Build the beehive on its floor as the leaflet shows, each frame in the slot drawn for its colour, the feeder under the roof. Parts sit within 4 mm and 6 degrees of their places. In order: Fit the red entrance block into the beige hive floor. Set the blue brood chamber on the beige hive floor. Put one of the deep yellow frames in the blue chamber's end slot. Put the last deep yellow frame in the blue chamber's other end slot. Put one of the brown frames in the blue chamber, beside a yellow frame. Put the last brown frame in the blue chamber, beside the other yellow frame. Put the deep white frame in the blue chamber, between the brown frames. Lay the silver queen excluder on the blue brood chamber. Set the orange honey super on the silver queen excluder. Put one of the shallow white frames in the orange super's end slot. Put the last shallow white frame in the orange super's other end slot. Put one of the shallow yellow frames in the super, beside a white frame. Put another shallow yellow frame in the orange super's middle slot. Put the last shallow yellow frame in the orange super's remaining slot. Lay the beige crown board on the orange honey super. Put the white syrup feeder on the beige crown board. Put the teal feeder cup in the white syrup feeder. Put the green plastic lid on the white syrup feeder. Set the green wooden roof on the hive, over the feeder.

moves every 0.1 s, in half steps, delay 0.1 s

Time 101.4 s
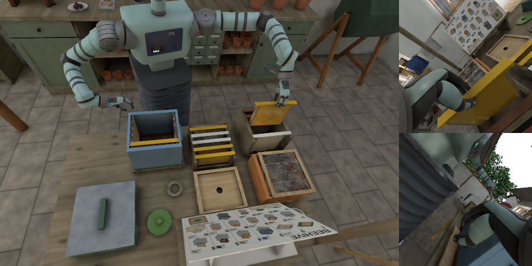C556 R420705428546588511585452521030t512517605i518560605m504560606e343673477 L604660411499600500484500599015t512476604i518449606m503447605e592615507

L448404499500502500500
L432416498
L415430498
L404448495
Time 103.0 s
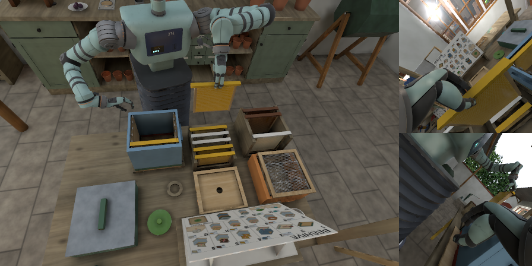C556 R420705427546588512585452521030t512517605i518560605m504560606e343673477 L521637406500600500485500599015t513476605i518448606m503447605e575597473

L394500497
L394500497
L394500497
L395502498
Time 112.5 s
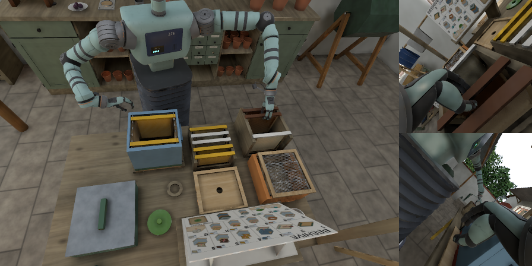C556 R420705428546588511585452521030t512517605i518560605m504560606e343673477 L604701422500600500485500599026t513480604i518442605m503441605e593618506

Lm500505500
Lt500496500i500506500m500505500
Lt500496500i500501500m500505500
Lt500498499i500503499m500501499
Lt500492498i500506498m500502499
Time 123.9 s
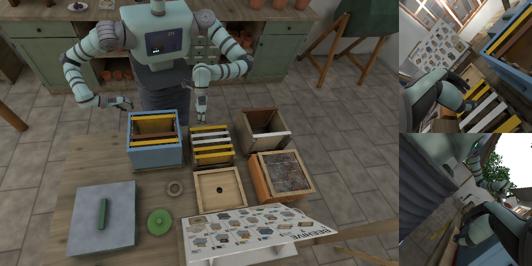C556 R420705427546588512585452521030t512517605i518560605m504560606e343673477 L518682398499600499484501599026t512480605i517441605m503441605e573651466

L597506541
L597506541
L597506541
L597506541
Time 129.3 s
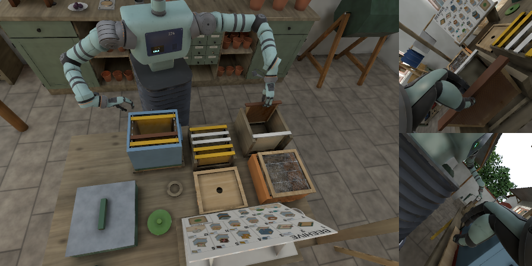C556 R420705428546588511585452521030t512517605i518560605m504560606e343673477 L602686432500600500484500599015t513473604i518446605m503446605e593629527

L494390500
L487392499
L479392496
L465398493
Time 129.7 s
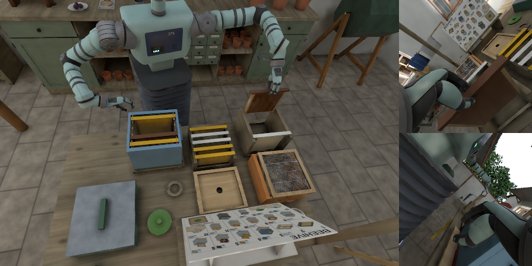C556 R420705428546588511585452521030t512517605i518560605m504560606e343673477 L600660432500600500484500599015t513473604i518446605m503446605e592618528

L449404489
L435416484
L419432480
L408450477
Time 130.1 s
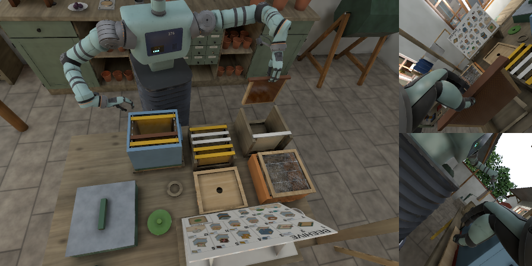C556 R420705428546588511585452521030t512517605i518560605m504560606e343673477 L588641429500600500484500599015t513473604i518446605m503446605e592616521

L401466476
L396480474
L395492473499502501500
L395498473
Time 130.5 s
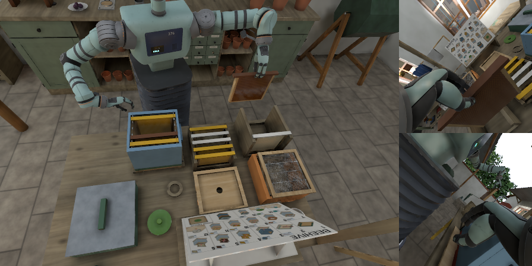C556 R420705428546588511585452521030t512517605i518560605m504560606e343673477 L569635423501600500484500599015t513473604i518446605m503446605e593616510

L396500474
L396502474
L395502476
L395502476
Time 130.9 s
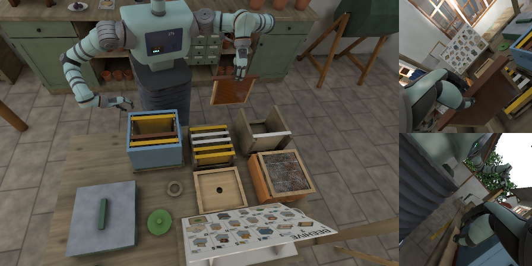C556 R420705428546588511585452521030t512517605i518560605m504560606e343673477 L543636416500600500485500599015t513473604i518446605m503446605e588614488

L396500474e457488410
L396500474e449488411
L396502474m501507497
L395500476
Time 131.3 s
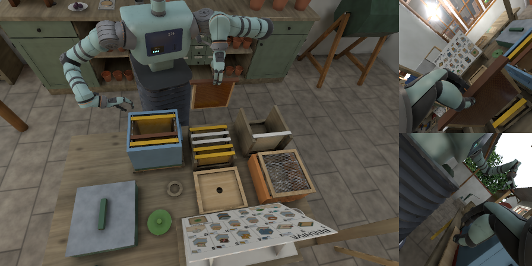C556 R420705427546588512585452521030t512517605i518560605m504560606e343673477 L523637410501600500485500599015t513473604i518446605m503446605e580611473

L396500477
L398500476e423484433
L398502476e417494436
L398502476
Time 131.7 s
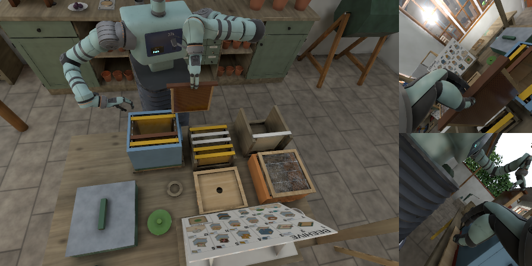C556 R420705427546588512585452521030t512517605i518560605m504560606e343672477 L497638403501600500484500599015t513473604i518446605m504446605e559605453

L398502476
L401504476
L404506476
L413506480e416512471
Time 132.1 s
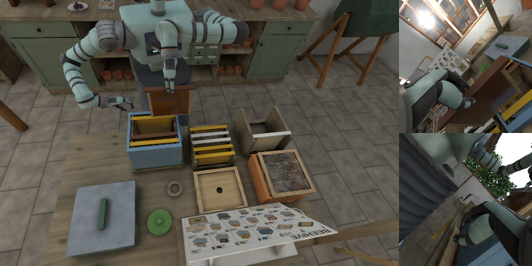C556 R419705427546588512585452521030t512517605i518560605m504560606e343672477 L474639397501600500484500599015t513473604i518446605m504446605e538603444

L428508482
L448510488
L472516495
L490514499
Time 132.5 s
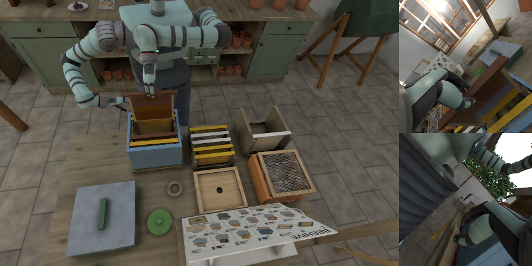C556 R419705427546588512585452521030t512517605i518560605m504560606e343672477 L459642393501600500485500599015t513473604i518446605m504446605e526606440

L500504500
L501498501
hold
hold
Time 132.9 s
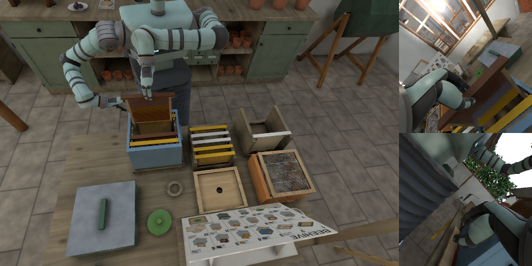C556 R420705427546588512585452521030t512517605i518560605m504560606e343672477 L458644393500600500485500599015t513473604i518446605m504446605e526606440

hold
hold
L504496504
hold
L503496506
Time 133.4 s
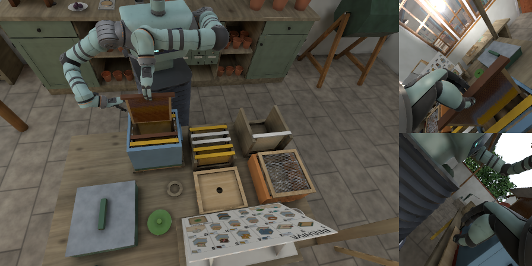C556 R420705427546588512585452521030t512517605i518560605m504560606e343672477 L459644393500600500485500599015t513473604i518446605m504446605e526607440

hold
hold
L503518503500502500500
L504544501500504500500
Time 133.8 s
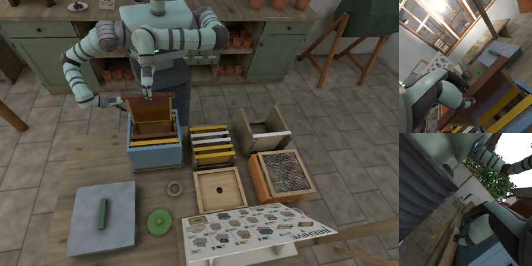C556 R420705427546588512585452521030t512517605i518560605m504560606e343672477 L459645393500600500485500599015t513473604i518446605m504446605e527608440

L504564501
L501576501
L500586503499500499500
L501590504
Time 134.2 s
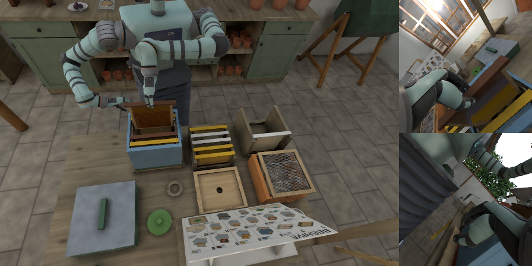C556 R420705427546588512585452521030t512517605i518560605m504560606e343672477 L459661393500600500487500599015t513473604i518446605m504446605e528618438

L501586504e499566496
L501580504
L501570504
L500554503t501486496i499510497m500508496
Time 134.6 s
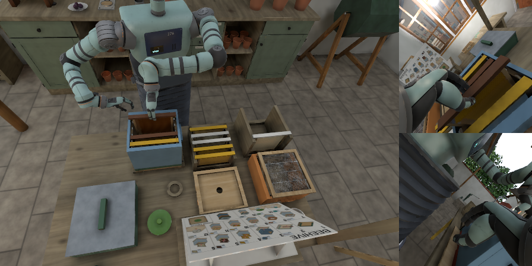C556 R420705427546588512585452521030t512517605i518560605m504560606e343673477 L459680393501600500486501599015t513473604i518446605m504446605e528631438

L500540503
L501528504
L501512504
hold
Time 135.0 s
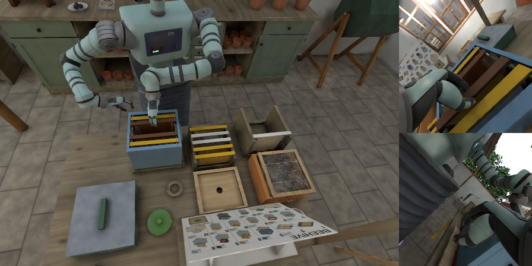C556 R419705427546588512585452521030t512517605i518560605m504560606e343673477 L459689393501600499486501599015t513475605i518447605m504447604e527635438

L501496501
hold
Lt501488496i499506498m500504498
L501498504t500496499i500502499m500502499
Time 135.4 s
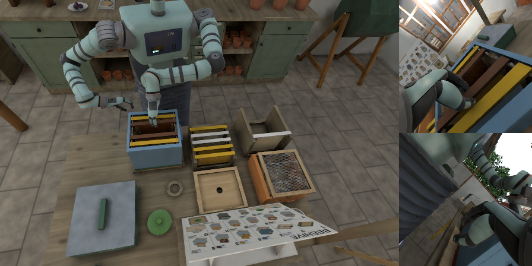C556 R420705427546588512585452521030t512517605i518560605m504560606e343673477 L459689393501600499486501599015t513475605i518447605m504447604e527635438

Lt500501500i500499500m500499500
Li500499500m500499500
L501496501t500502500i500498500m500498500
L500494503t500503500i500498500m500498500
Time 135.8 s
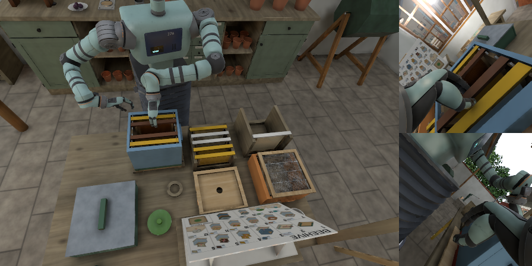C556 R420705427546588512585452521030t512517605i518560605m504560606e343673477 L459689393501600499486501599018t513476605i517445605m504445605e527635438

L500490503t500504500i500497500m500497500
L501478504t500504500i500498500m500498500
L507466504t500504500i501500500m500500499
L528462502t500503500i500501500m500501500
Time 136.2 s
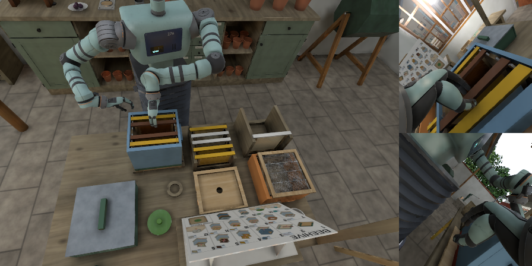C556 R420705427546588512585452521030t512517605i518560605m504560606e343673477 L459687393501600499486501599023t513479605i517442605m504443605e528634438

L555464501t500501500i500500501m500500501
L582474499i500499500m500499501
L600486497t500499500
L609494497i500499500m500499500
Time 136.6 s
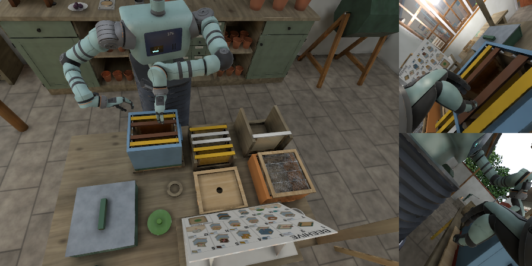C556 R419705427546588512585452521030t512517605i518560605m504560606e343673477 L470681393501600499487501599026t513481605i518442605m504443605e539630440

L610498499
L609500500
L609502500
L609506500
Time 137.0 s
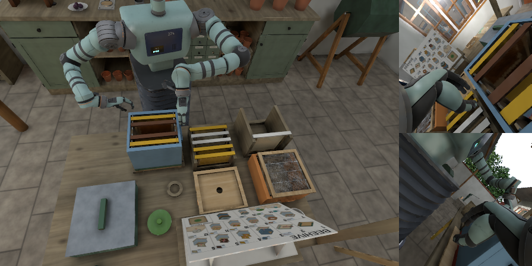C556 R420705427546588512585452521030t512517605i518560605m504560606e343673477 L494680392501600499487501599026t513480605i518441605m504442605e559631449

L609506497501498501500
L609504497
L610506499
L609506500
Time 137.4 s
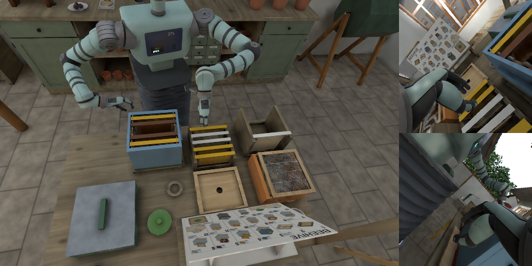C556 R420705427546588512585452521030t512517605i518560605m504560606e343673477 L521682391500600500486500599026t513480605i518441605m504442605e577633465

L609504500
L610504499
L609506497
L607506499
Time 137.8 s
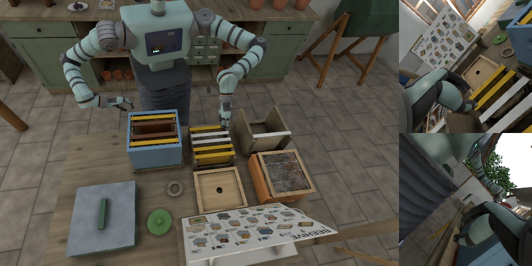C556 R420705428546588511585452521030t512517605i518560605m504560606e343673477 L543684391500600500486500599026t513480605i518441605m504442605e583633475

L607504499
L610504499
L610506499
L607506499
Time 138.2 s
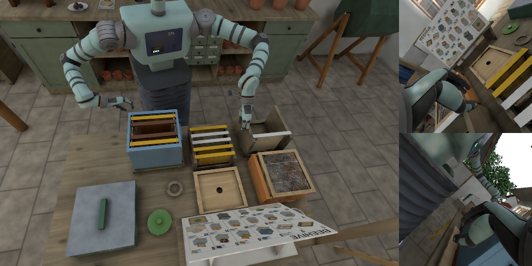C556 R420705428546588511585452521030t512517605i518560605m504560606e343673477 L567686390500600500486500599026t513480605i518441605m504442605e588633483

L607506499
L606506497499498499500
L602510499
L589512500
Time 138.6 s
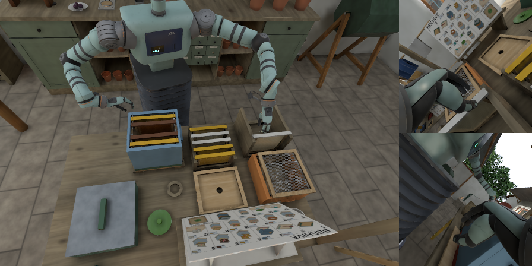C556 R420705428546588511585452521030t512517605i518560605m504560606e343673477 L594688389499600500485500599026t513480605i518441605m504442605e588636485

L575512501
L548518499
L524522501
L510514501
